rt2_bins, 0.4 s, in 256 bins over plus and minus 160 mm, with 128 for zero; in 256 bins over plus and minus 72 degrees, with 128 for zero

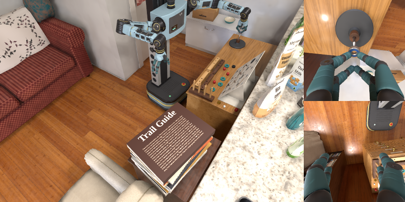R 323 -426 992, 0 0 -100, 0 100 0, 112, tips 19 -66 131, 19 66 131, -19 66 131, -19 -66 131. L 442 588 840, -9 33 -94, -96 -27 0, 11, tips 18 13 131, 19 -14 132, -19 -6 130, -19 6 130. Base. Camera 1118 -1228 1972, -49 41 -77, 71 70 -8

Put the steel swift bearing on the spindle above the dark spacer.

0 128 128 128 128 128 128 0 128 128 128 128 128 128 128 128 128 128 128 128 128 127 120 128 128 128 255 128 128 128 128 128 128 128 128 128 128 128 128 128 128 128
